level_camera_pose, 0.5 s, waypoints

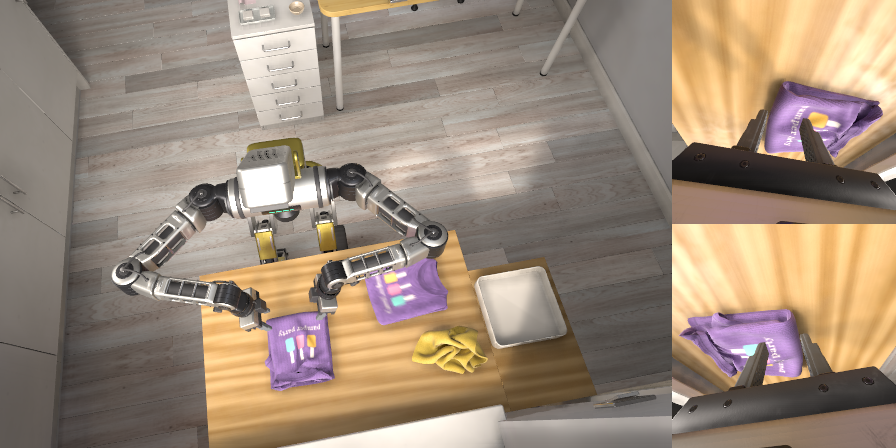R -268 1380 297, 34 94 -9, -18 16 97, 46. L -111 1380 329, -27 94 -21, 18 -17 -97, 46. Base. Camera 1459, -4 91 40, 100 4 0
R433845324534594491482516597046 L472845332473594479518483403046 B500500500

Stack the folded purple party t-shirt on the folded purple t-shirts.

R434858324532595494481512597046 L474858331471594482518487402043
